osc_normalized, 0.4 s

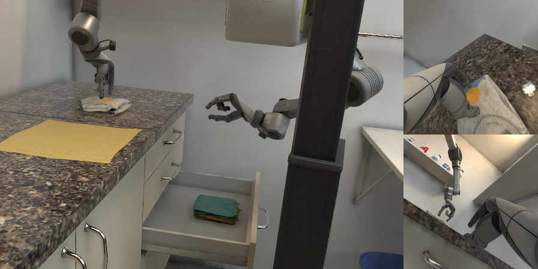R 269 -304 422, 92 18 -34, 33 7 94, 8, tips 16 33 134, 17 68 135, 7 47 80, -11 44 71. L 592 -150 467, -7 -2 -100, -21 98 0, 33, tips 13 -17 134, 16 -85 135, 7 -47 80, -11 -44 71. Base. Camera -152 1000 742, 31 -91 -28, -93 -35 8

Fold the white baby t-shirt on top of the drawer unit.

[0.000, 0.000, 0.000, 0.000, 0.000, 0.000, 0.84, 0.000, 0.000, 0.000, 0.000, 0.000, 0.000, 0.000, 0.000, 0.000, 0.000, 0.000, 0.000, -0.002, -0.002, -0.061, 0.000, 0.000, 0.000, 0.38, 0.000, 0.000, 0.000, 0.000, 0.000, 0.000, 0.000, 0.000, 0.000, 0.000, 0.000, 0.000, 0.000, 0.000, 0.000]
